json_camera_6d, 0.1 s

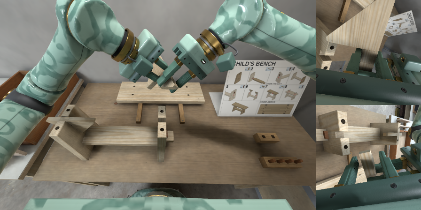R 28 -58 333, -67 59 45, -69 -27 -67, 44. L 21 -87 346, 68 28 68, 68 -58 -45, 28. Base. Head 0 52. Camera 1328, 0 -61 -79
{"right": {"position": [0.028, -0.058, 0.333], "rotation": [0.274, 0.764, -0.585, -0.687, -0.270, -0.675], "gripper": 0.044}, "left": {"position": [0.021, -0.087, 0.346], "rotation": [-0.266, -0.767, 0.584, 0.683, -0.577, -0.448], "gripper": 0.028}, "base": [0.000, 0.000, 0.000], "head": [0.002, 0.908]}

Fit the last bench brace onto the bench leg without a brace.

{"right": {"position": [0.024, -0.054, 0.336], "rotation": [0.273, 0.764, -0.584, -0.686, -0.271, -0.675], "gripper": 0.044}, "left": {"position": [0.021, -0.087, 0.346], "rotation": [-0.265, -0.767, 0.584, 0.683, -0.577, -0.448], "gripper": 0.018}, "base": [0.000, 0.000, 0.000], "head": [0.003, 0.908]}
